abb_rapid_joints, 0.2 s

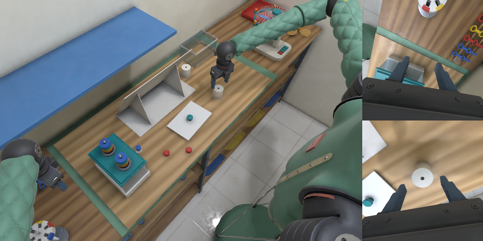R joints 87 70 -108 121 -103 72 -103, 610 -387 110, 0 0 -100, -41 -91 0, 75. L joints 104 62 -113 100 94 -78 -48, 778 446 252, 0 0 -100, 99 11 0, 57. Torso joints 776. Base. Camera 278 432 1021, 33 -46 -82, -82 -57 0
T_ROB_R: MoveAbsJ [86.8,70.5,-108.3,120.8,-102.6,71.9,-103.1], vmax, fine, tool0;
T_ROB_R: g_MoveTo 75.3;
T_ROB_L: MoveAbsJ [104.3,61.9,-113.2,99.8,94.4,-78.1,-47.6], vmax, fine, tool0;
T_ROB_L: g_MoveTo 56.8;
Set_torso [776.4];
Set_base [0.0,0.0,0.0];

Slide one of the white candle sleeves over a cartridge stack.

T_ROB_R: MoveAbsJ [84.6,69.6,-108.8,119.5,-104.3,70.0,-102.9], vmax, fine, tool0;
